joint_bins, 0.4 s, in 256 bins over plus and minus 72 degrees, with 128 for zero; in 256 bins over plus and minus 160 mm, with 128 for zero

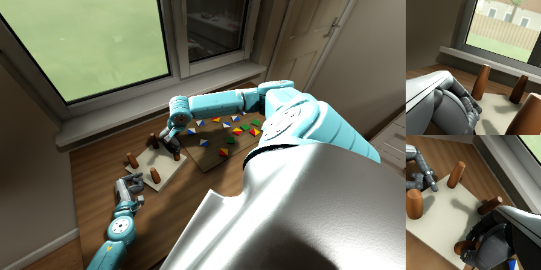R joints 36 68 -47 113 52 -68 45, 417 -347 862, -28 2 -96, 96 -4 -28, 18, tips 15 31 124, 21 63 125, 4 66 126. L joints 38 -5 -75 56 -61 -21 163, 484 -205 811, 17 -87 -46, -98 -11 -16, 0, tips 21 -44 80, 17 -50 125, 6 -43 74. Torso joints 327. Base. Head -57 47. Camera 102 -67 1383, 37 -58 -73, -84 -54 0

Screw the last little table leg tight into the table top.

127 115 133 129 113 89 210 10 128 126 129 128 128 128 128 129 128 128 128 128 128 127 128 128 0 128 128 128 128 128 128 128 128 128 129 128 128 128 128 128
